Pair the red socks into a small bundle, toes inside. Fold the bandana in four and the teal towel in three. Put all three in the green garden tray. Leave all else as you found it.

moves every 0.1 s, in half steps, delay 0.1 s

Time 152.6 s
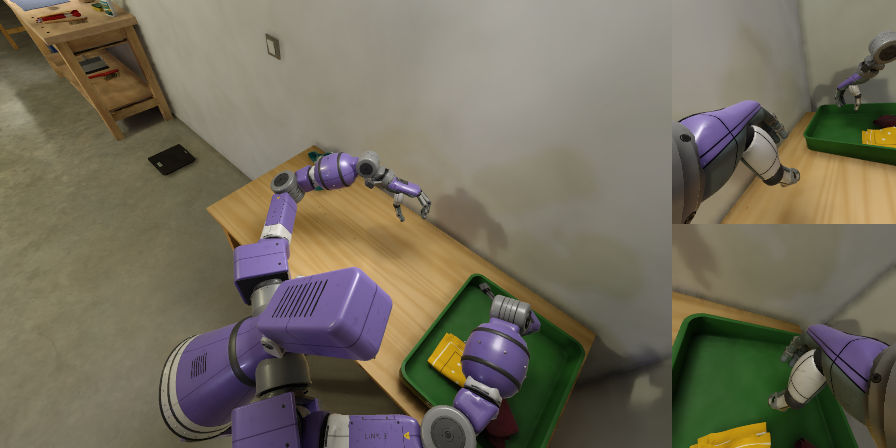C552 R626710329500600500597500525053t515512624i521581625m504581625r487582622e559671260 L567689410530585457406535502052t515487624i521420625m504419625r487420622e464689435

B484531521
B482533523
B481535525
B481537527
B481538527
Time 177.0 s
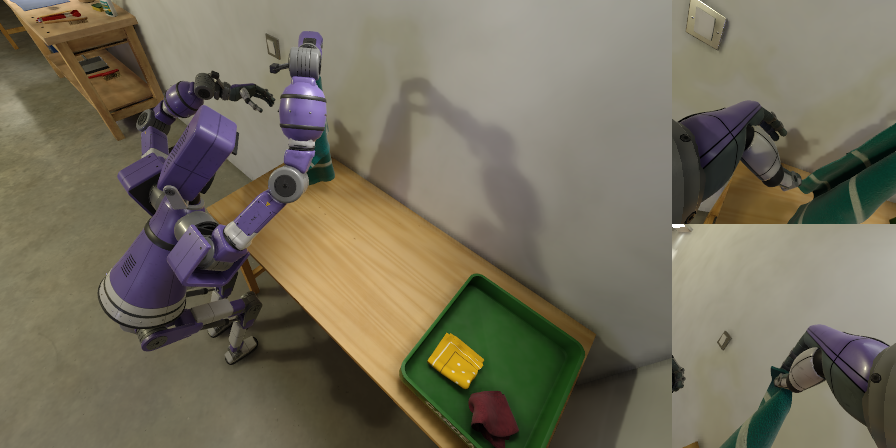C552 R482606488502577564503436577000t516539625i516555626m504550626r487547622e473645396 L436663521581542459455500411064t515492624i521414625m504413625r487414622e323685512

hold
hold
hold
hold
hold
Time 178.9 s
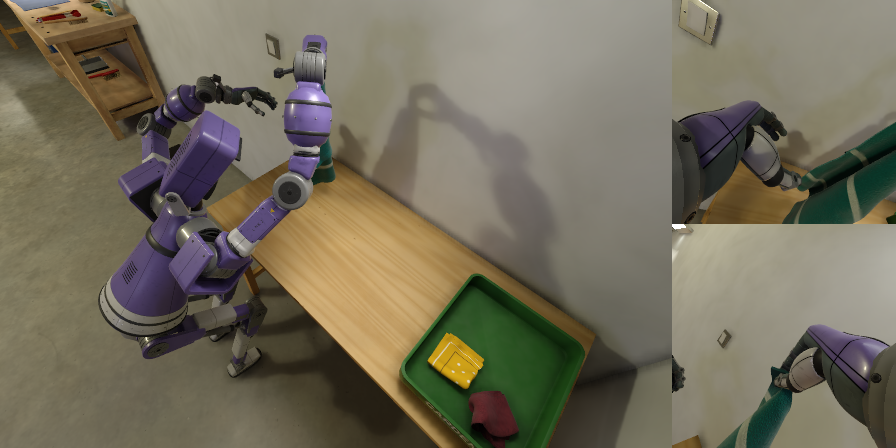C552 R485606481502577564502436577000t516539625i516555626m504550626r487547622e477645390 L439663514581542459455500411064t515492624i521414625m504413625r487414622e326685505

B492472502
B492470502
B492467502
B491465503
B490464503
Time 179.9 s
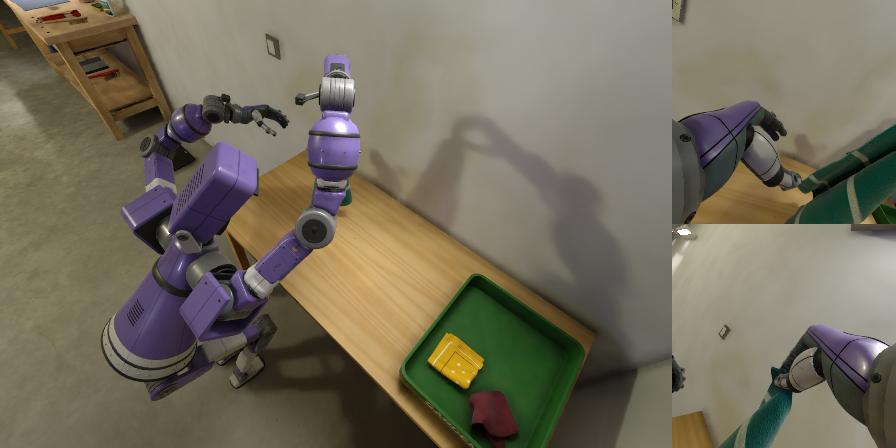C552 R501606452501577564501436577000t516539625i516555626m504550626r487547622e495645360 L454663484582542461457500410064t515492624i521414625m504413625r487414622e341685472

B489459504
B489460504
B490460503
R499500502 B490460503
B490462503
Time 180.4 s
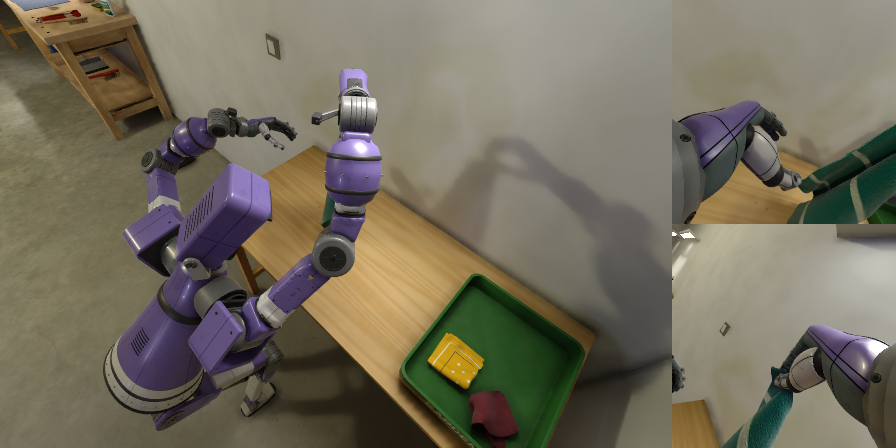C552 R510606434500577564500436577000t516539625i516555626m504550626r487547622e505645342 L463663465582542462458500409064t515492624i521414625m504413625r487414622e351685452

B490463503
B491465503
B492467502
B492470502
B492471502
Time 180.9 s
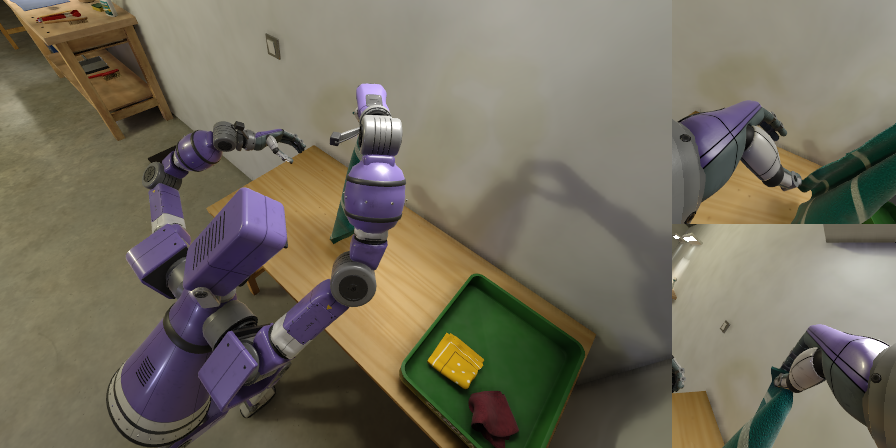C552 R520606418499577564499436577000t516539625i516555626m504550626r487547622e515645326 L472663449583542463459500409064t515492624i521414625m504413625r487414622e359685435

B493474502
B494477502
B495480502
B496483502
B496486501
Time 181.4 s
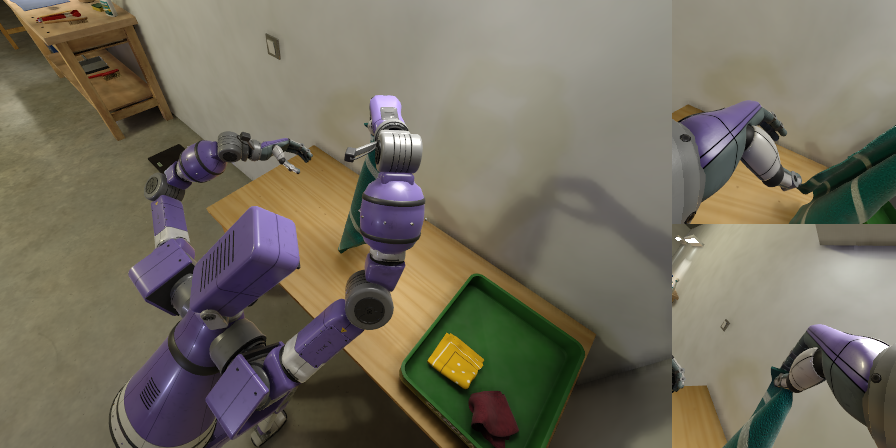C552 R526606407499577564499436577000t516539625i516556626m504550626r487547622e522645315 L478663438583542464460500408064t515492624i521414625m504413625r487414622e366685423

B497489501
B498493500
B499496500
hold
hold
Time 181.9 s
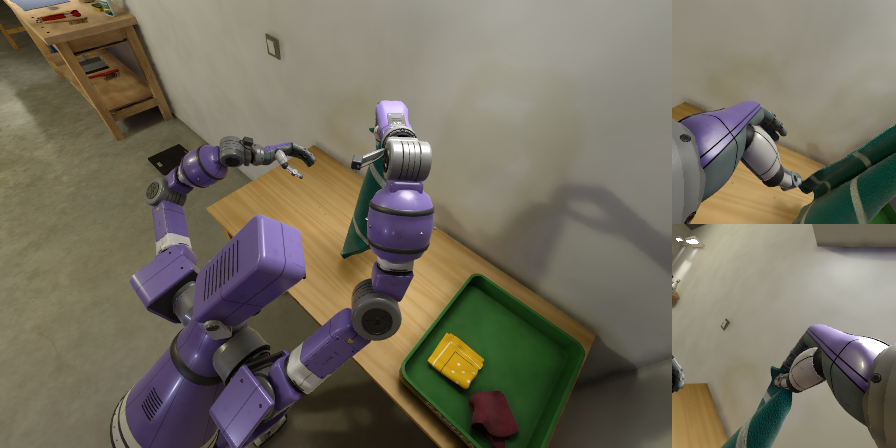C552 R528606403499577564499436577000t516539625i516556626m504550626r487547622e525645311 L481663433583542464460500408064t515492624i521414625m504413625r487414622e368685418

hold
hold
hold
hold
hold
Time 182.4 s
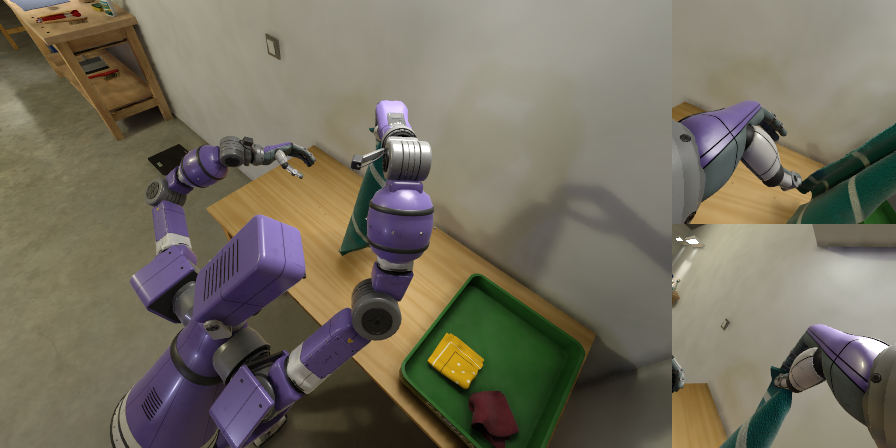C552 R528606403499577564498436577000t516539625i516556626m504550626r487547622e525645311 L481663433583542464460500408064t515492624i521414625m504413625r487414622e368685418

hold
hold
hold
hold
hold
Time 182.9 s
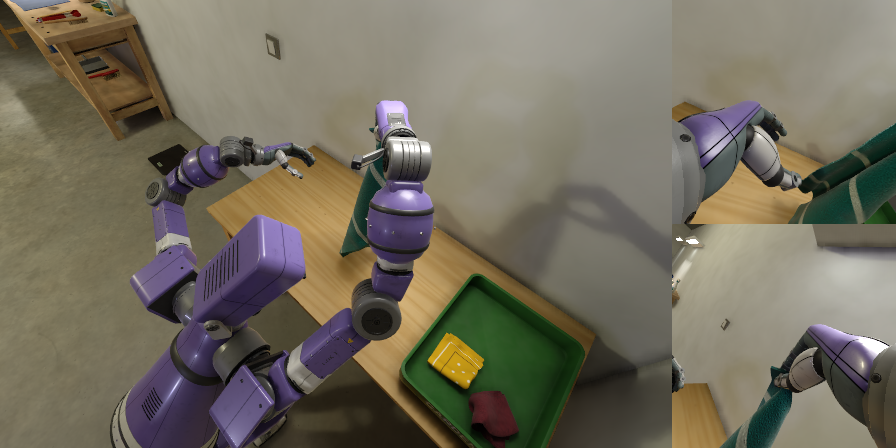C552 R528606403499577564498436577000t516539625i516556626m504550626r487547622e525645311 L481663433583542464460500408064t515492624i521414625m504413625r487414622e368685418

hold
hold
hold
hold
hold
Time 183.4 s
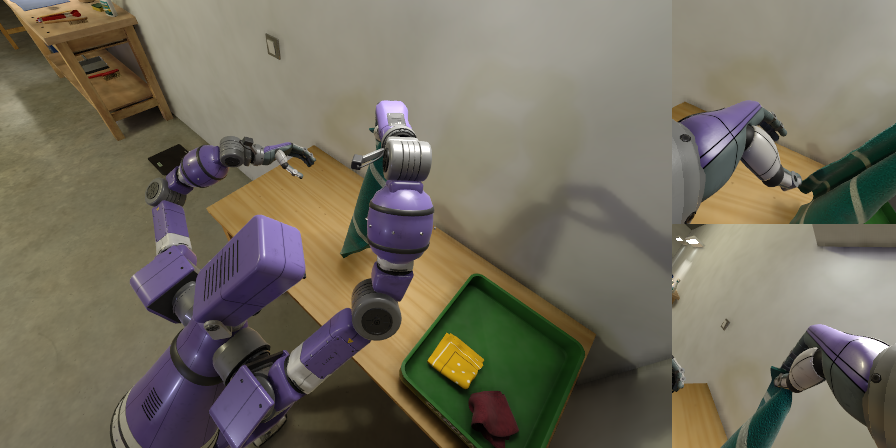C552 R528606403499577564498436577000t516539625i516556626m504550626r487547622e525645311 L481663433583542464460500408064t515492624i521414625m504413625r487414622e368685418

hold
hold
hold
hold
R504508497502490501500 L523506498499504497500t500494500i500505500m500505500r500505500
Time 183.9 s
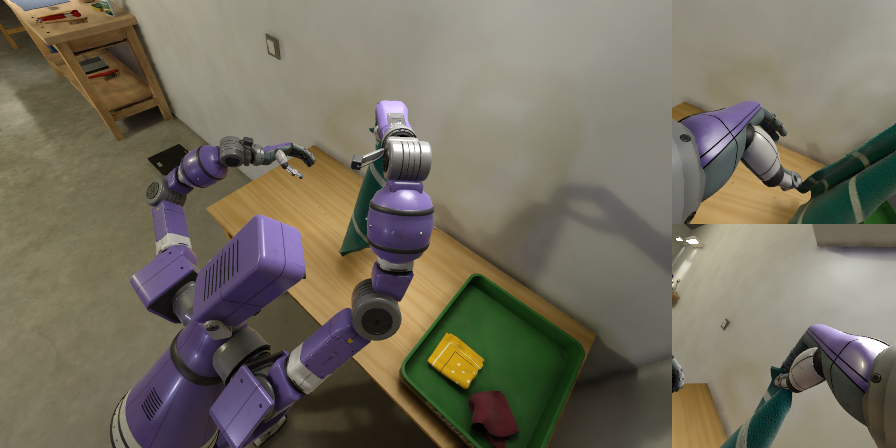C552 R528606403499577564498436577000t516539625i516556626m504550626r487547622e525645311 L481663433583542464460500408064t515492624i521414625m504413625r487414622e368685418

R505516494504478502500 L545514496497506496500
R511522492505474503500 L558520496497508496500i500505500r500505500
R511520492506472501500 L558516496498508495500t500497500i500501500m500501500
R506520492506472501500 L555516497498508495500t500493500i500503500m500501500
R505520494505474503500 L554516496496508495500t500499500i500501500
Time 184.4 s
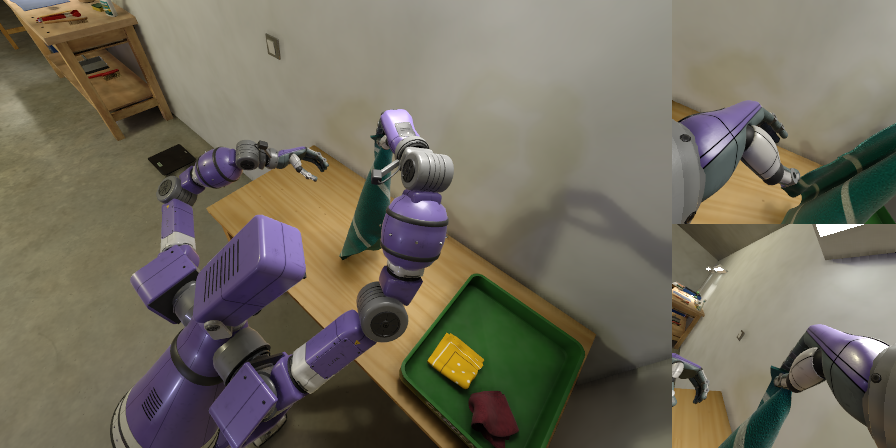C552 R529610401485574566484433572000t516539625i516556626m504549626r487547622e529650312 L493666432582538458454500411053t515486624i521419625m504418625r487419622e376686421

R508520493505474503500 L554516496496506495500t500501500m500501500
R508520493505474503500 L554516496498506495500i500499500
R507520495505472503500 L555518497498508495500
R507522495506472501500 L555516497496508494500e546502508
R505522494504472500500 L555516497496508495500e548504507
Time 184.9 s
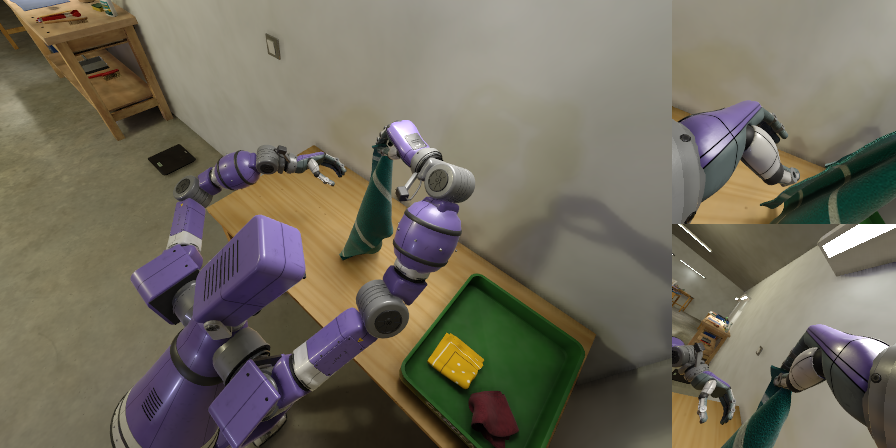C552 R531615400468570564469429563000t516539625i516556627m504549626r487547622e530655315 L507670431580534451448500415052t515486624i521420625m504419625r487419622e387688425

R505518494504476502500 L551514497497506496500e545506505
R502510496502486501500 L533512497499504497500
hold
hold
R500500500500500500500
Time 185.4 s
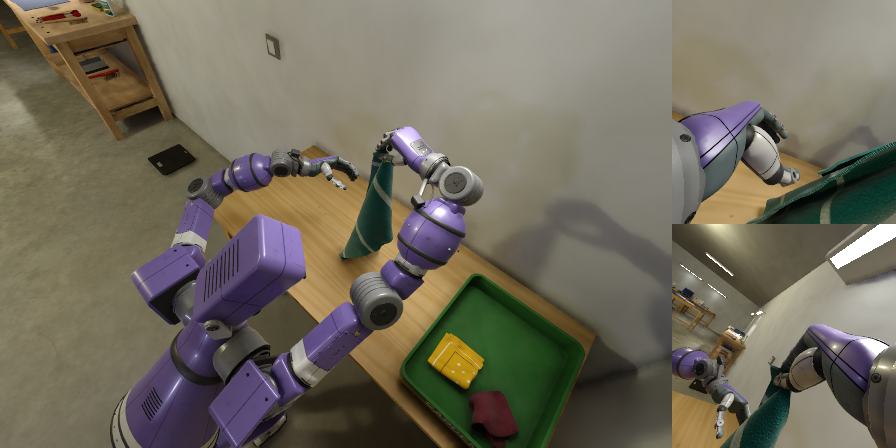C552 R531619399459568560461427556000t516539625i516556627m504549626r487547622e527653319 L516673431579531447445500417052t515486624i521420625m504419625r487419622e396690426

hold
hold
hold
hold
hold
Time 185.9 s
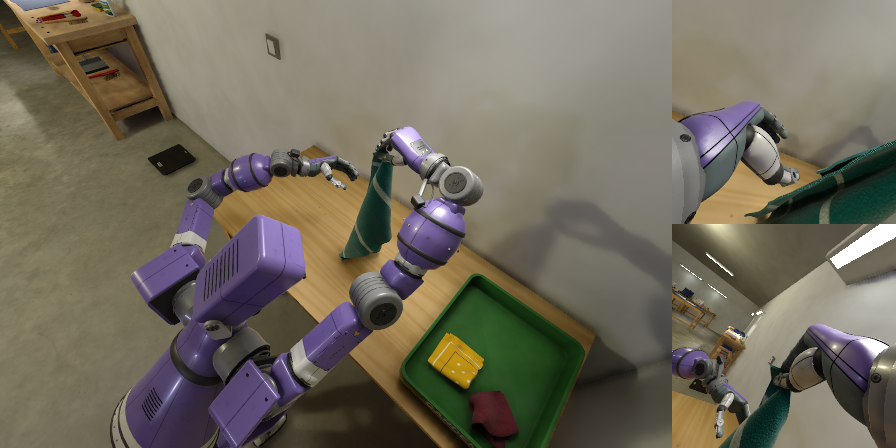C552 R531619399459568560461427556000t516539625i516556627m504549626r487547622e527653319 L515673431579531447445500417052t515486624i521420625m504419625r487419622e396689426

L500498500
hold
hold
hold
hold
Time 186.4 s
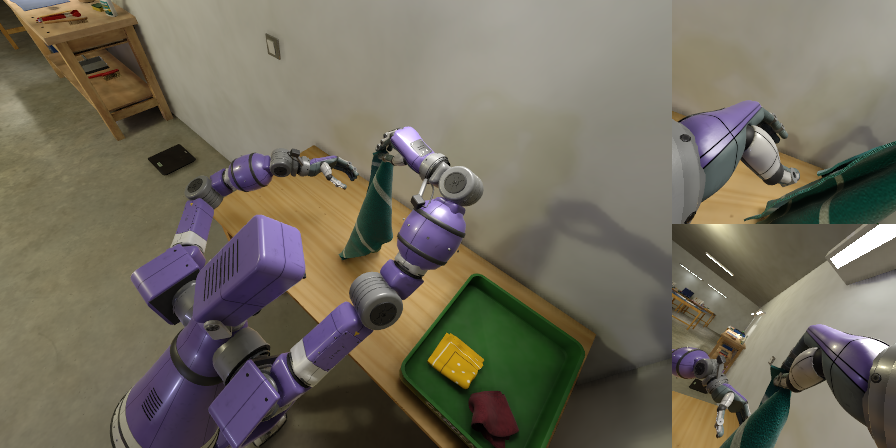C552 R531619399459568560461427556000t516539625i516556627m504549626r487547622e527653319 L515672431579531447445500417052t515486624i521420625m504419625r487419622e396689426

hold
hold
hold
hold
hold
hold
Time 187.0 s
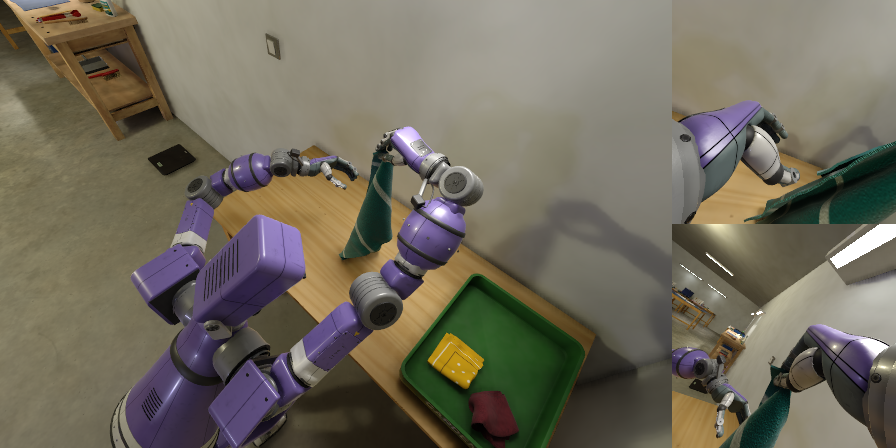C552 R531619399459568560462427556000t516539625i516556627m504549626r487547622e527653319 L515672431579531447445500417052t515486624i521420625m504419625r487419622e396689426

hold
hold
hold
hold
hold
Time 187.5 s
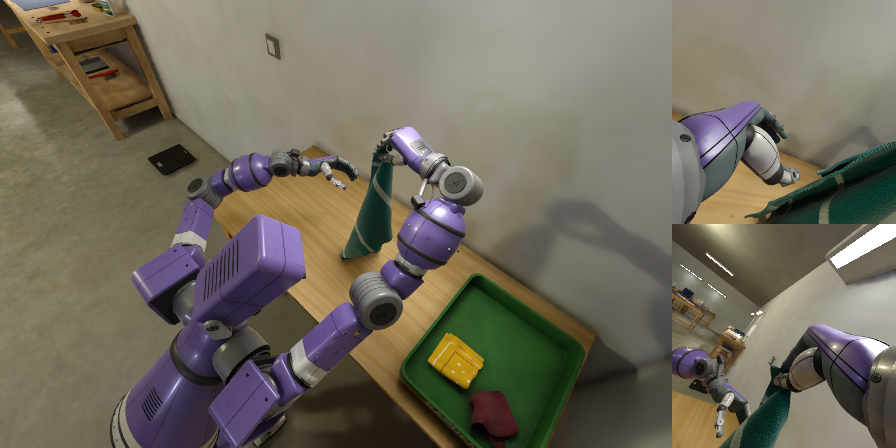C552 R531619399459568560462427556000t516539625i516556627m504549626r487547622e527653319 L515672431579531447445500417052t515486624i521420625m504419625r487419622e396689426

hold
L519500489
L538500479
L548500473
L547500475
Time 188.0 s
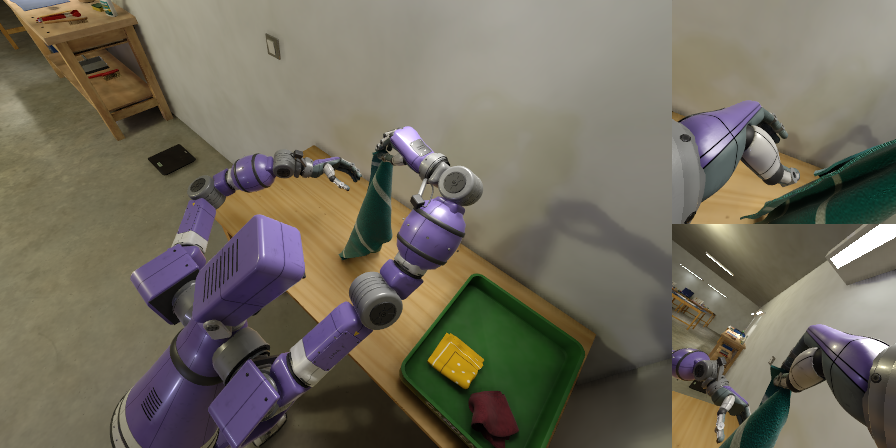C552 R531619399459568560461427556000t516539625i516556627m504549626r487547622e527653319 L519672429579531447445500417052t515486624i521420625m504419625r487419622e399689426

L544502475
L541502476
L529502483
hold
hold
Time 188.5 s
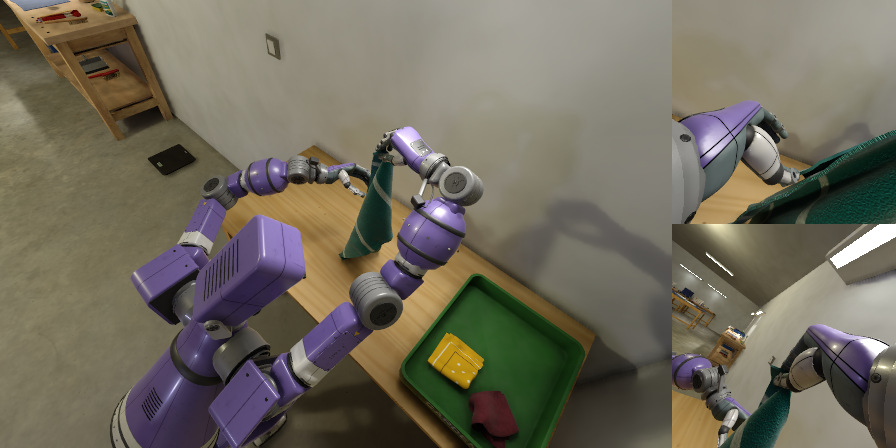C552 R531619399459568560462427556000t516539625i516556627m504549626r487547622e527653319 L530673423579531447445500417052t515486624i521420625m504419625r487419622e409688425

hold
hold
hold
hold
hold
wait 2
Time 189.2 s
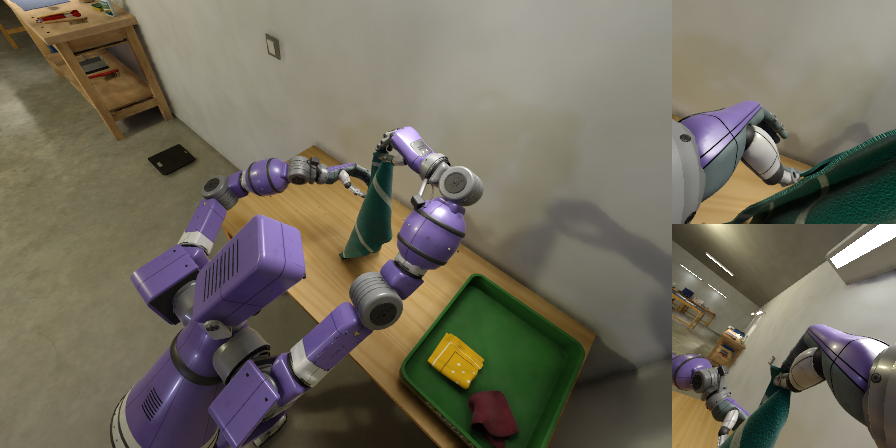C552 R531619399459568560462427556000t516539625i516556627m504549626r487547622e527653319 L530673423579531447445500417052t515486624i521420625m504419625r487419622e409689425

hold
L511502492
L521504486e517494497
L525506481e520494497
L525506481e520496497
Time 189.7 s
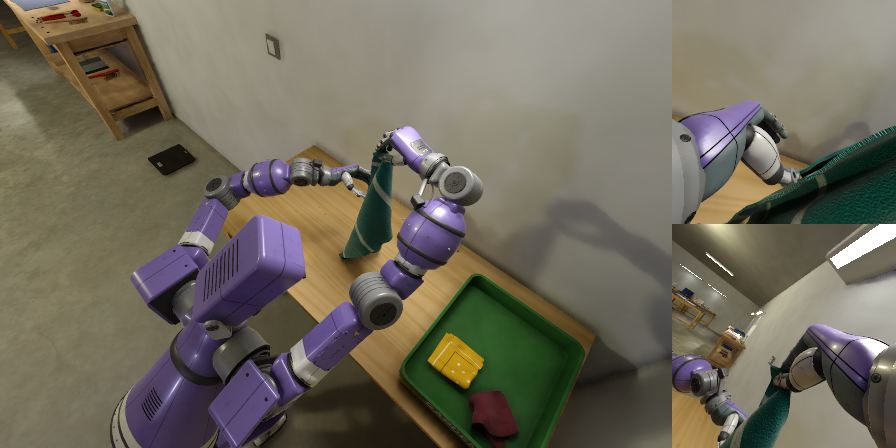C552 R531619399459568560461427556000t516539625i516556627m504549626r487547622e527653319 L533673421579531447445500417052t515486624i521420625m504419625r487419622e411688425

L525508481500498500500
L525506486500496500500
L526504489500496500500
L524506492500496500500
L514506494
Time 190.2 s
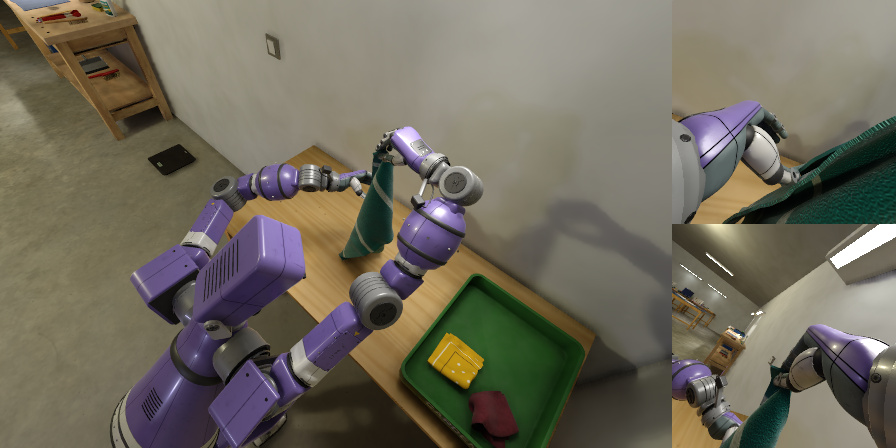C552 R531619399459568560461427556000t516539625i516556627m504549626r487547622e527653319 L540675417580531449446500416052t515486624i521420625m504419625r487419622e417688424

hold
L500500500
hold
hold
hold
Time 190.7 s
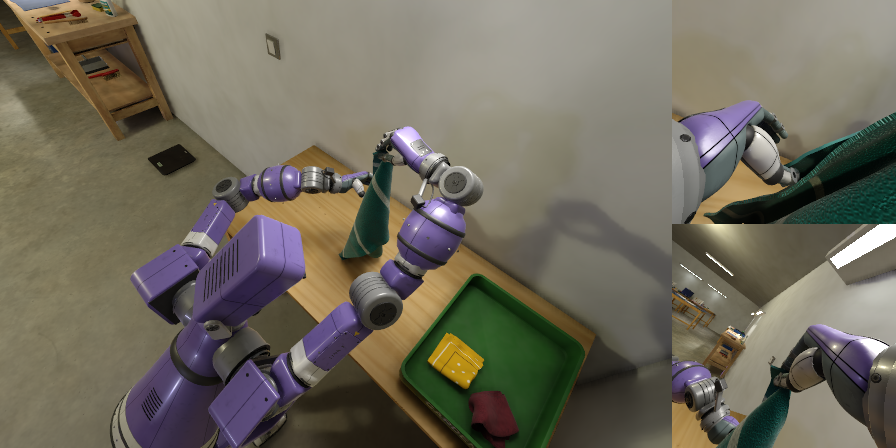C552 R531619399459568560461427556000t516539625i516556627m504549626r487547622e527653319 L541676417581531450447500415052t515486624i521420625m504419625r487419622e419688424

hold
L498500499t500498500i500502500m500501500r500502500
Lt500495500i500505500m500505500r500505500
L499500497r500505500
L499500497t500495500i500505500m500505500r500505500
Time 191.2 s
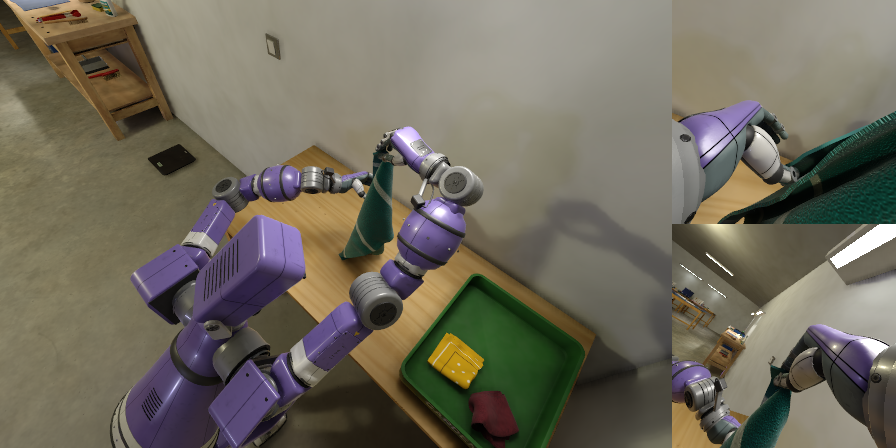C552 R531619399459568560462427556000t516539625i516556627m504549626r487547622e527653319 L541675417581531450447500415047t515484624i521423625m504422625r487422622e418688424

L497500496t500496500i500505500m500505500r500505500
Lt500496500i500505500m500505500r500505500
L497500496t500496500i500505500m500505500r500505500
Lt500496500i500505500m500505500r500505500
L499500497t500496500i500505500m500505500r500505500
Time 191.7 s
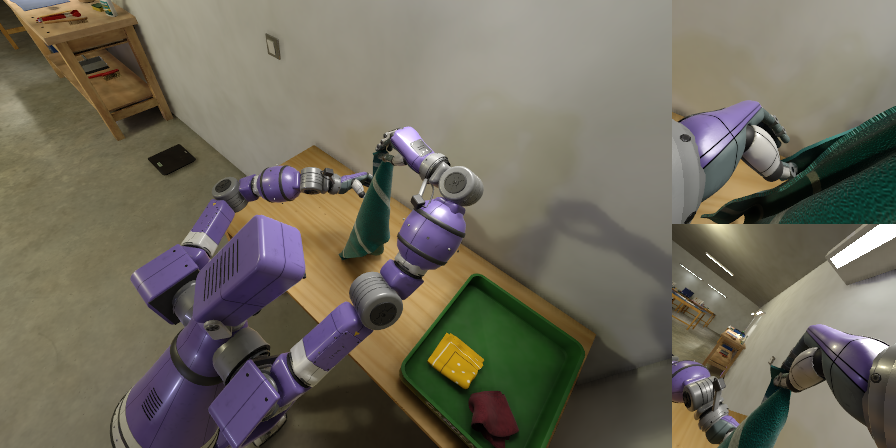C552 R531619399459568560462427556000t516539625i516556627m504549626r487547622e527653319 L540676416581531450447500415033t515478624i521430625m504429625r487430622e418688424

L499500497t500496500i500505500m500505500r500505500
Lt500496500i500505500m500505500r500505500
L497500496t500496500i500505500m500505500r500506500
Lt500495500i500506500m500505500r500506500
Lt500495500i500506500m500505500r500506500
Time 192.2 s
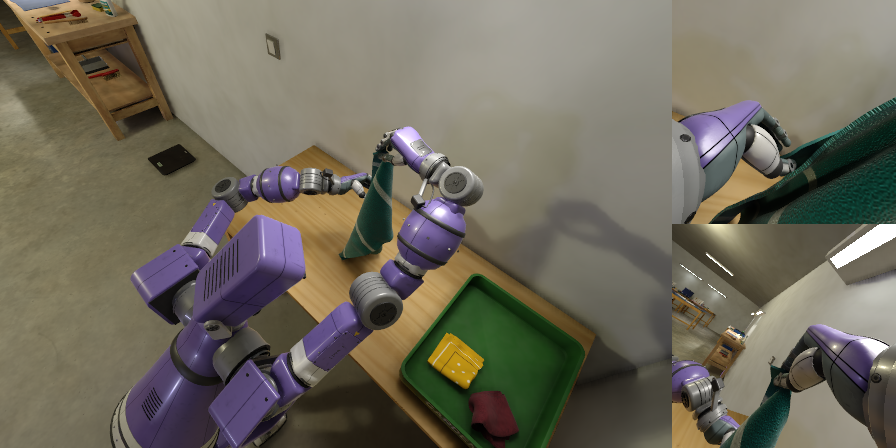C552 R531619399459568560462427556000t516539625i516556627m504549626r487547622e527653319 L540676415581531450447500415020t515472624i521438626m504437625r487438622e418688424

L498500499t500495500i500506500m500505500r500506500
L497500496t499495500i500506500m500505500r500506500
Lt499495500i500506500m500505500r500506500
L499500497t500495500i500506500m500505500r500506500
L499500497t500495500i500506499m500505500r500506500
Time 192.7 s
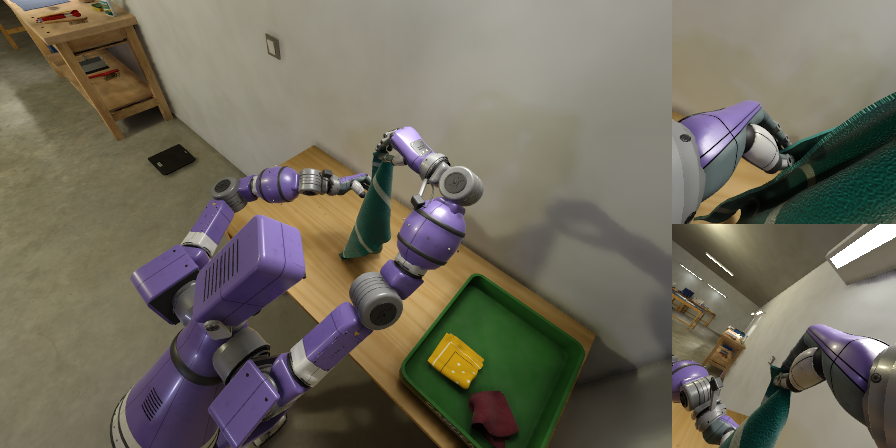C552 R531619399459568560462427556000t516539625i516556627m504549626r487547622e527653319 L539676415581531450447500415005t515465625i521446626m504444625r487447622e418689424

L497500496t500494500i500507498m500505500r500505500
Lt500493499m500505500
Lt500497499i499503499m500506500
Lt501489497i499507498m501503499
Lt502479493i498513495m501505497
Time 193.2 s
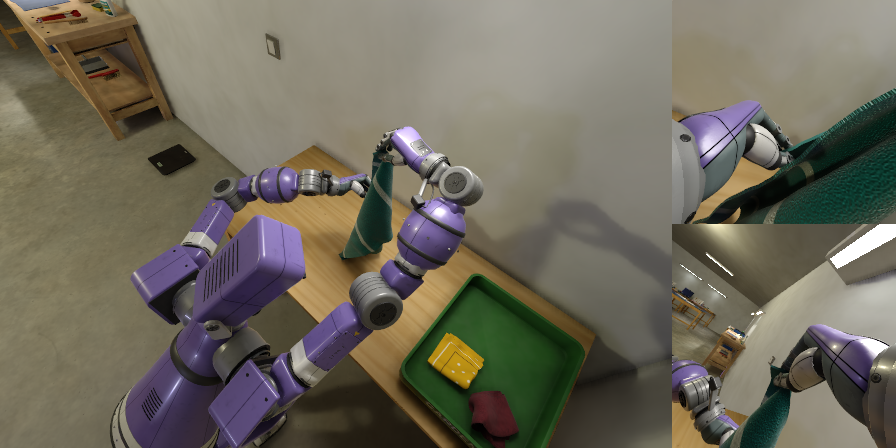C552 R531619399459568560462427556000t516539625i516556627m504549626r487547622e527653319 L539676414581531450447500415001t515465626i522448626m503450627r487452622e417689424

Lt503470488i498518493m501506495
Lt504469487i497519492m501508495
hold
hold
Lt504470487i496518492
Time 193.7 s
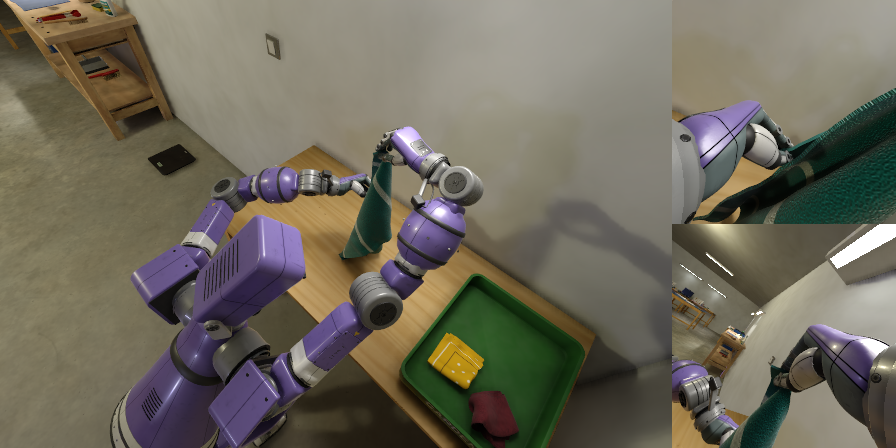C552 R531619399459568560462427556000t516539625i516556627m504549626r487547622e527653319 L539676414581531450447500415000t514462625i524450626m505449626r487453622e417689424

hold
hold
L504486518
L506472537
L508462545
L508464542
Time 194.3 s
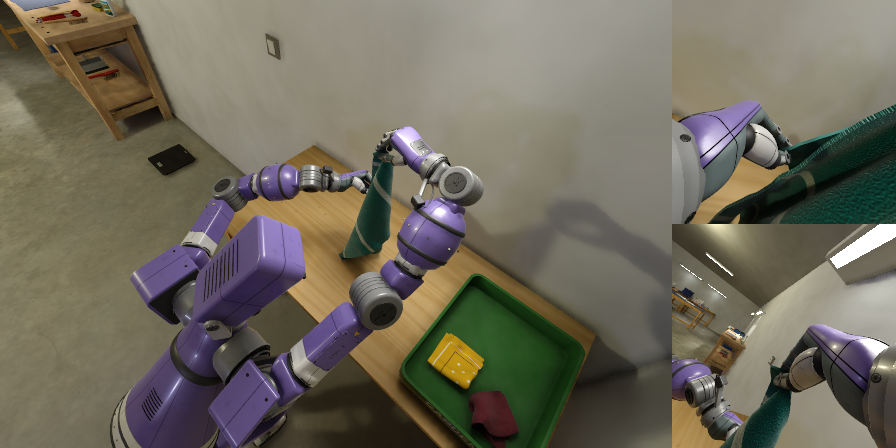C552 R531619399459568560462427556000t516539625i516556627m504549626r487547622e527653319 L540673418581531450447500415000t513461625i521448626m505449626r487453622e418687424

L505480525
L500492509500498500500
hold
L500500500
hold
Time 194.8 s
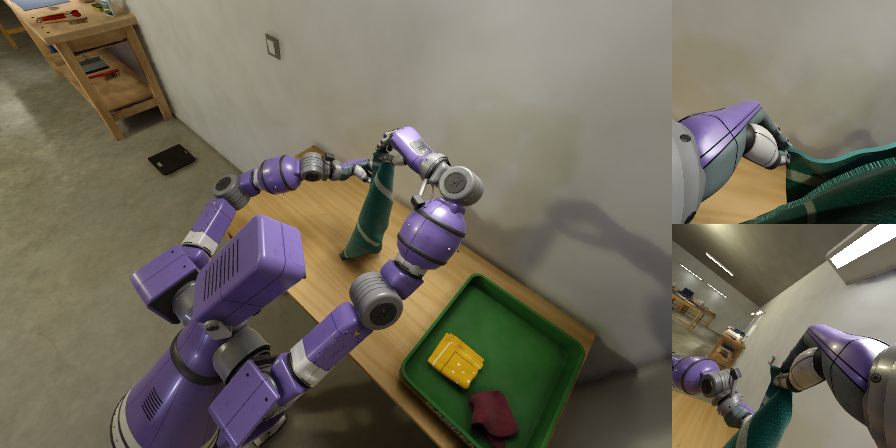C552 R531619399459568560462427556000t516539625i516556627m504549626r487547622e527653319 L540668423581531450448500415000t513461625i521448626m505449626r487453622e420685423

hold
hold
hold
hold
hold
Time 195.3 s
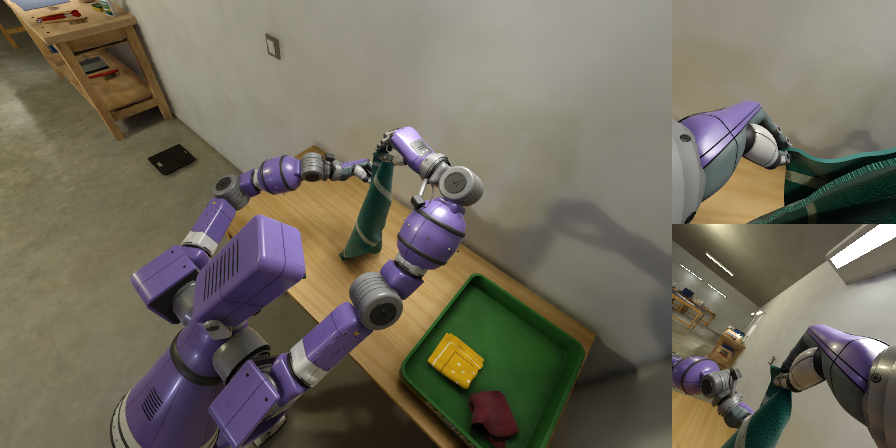C552 R531619399459568560462427556000t516539625i516556627m504549626r487547622e527653319 L541668423581531450448500415000t512461625i521448626m505449626r487453622e420685423

hold
hold
hold
hold
hold
